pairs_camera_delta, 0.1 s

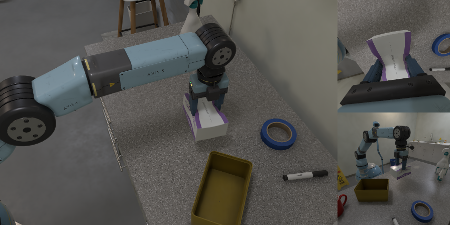R 106 -15 909, 0 63 77, 97 -19 16, 64. Camera 868, -1 -63 -77

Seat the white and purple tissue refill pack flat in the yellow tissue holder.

position x=+9 y=+37 z=-39 rotation rx=+0.1 ry=+5.7 rz=+7.0 grip=-2
